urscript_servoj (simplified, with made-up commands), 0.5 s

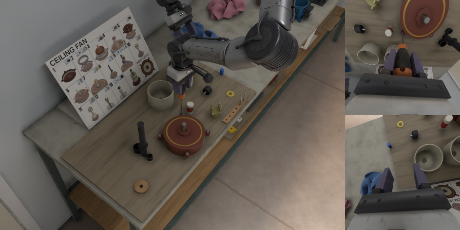R joints -16 -2 -21 104 34 -96 82, 210 4 179, -33 58 -75, 87 50 0, 50. L joints 42 58 -92 112 47 -63 3, 331 290 202, 0 0 -100, 88 48 0, 33. Torso joints 671. Base. Camera 615 1105 1105, -19 -60 -78, -96 30 0
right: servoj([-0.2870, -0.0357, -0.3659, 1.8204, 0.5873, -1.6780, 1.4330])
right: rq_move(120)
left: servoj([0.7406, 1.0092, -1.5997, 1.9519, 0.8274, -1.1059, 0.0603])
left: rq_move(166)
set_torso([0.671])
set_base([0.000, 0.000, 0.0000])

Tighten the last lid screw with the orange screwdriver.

right: servoj([-0.2878, -0.0355, -0.3659, 1.8222, 0.5873, -1.6789, 1.4337])
left: servoj([0.8530, 0.9986, -1.7501, 1.9510, 0.8280, -1.0605, -0.5807])
left: rq_move(255)
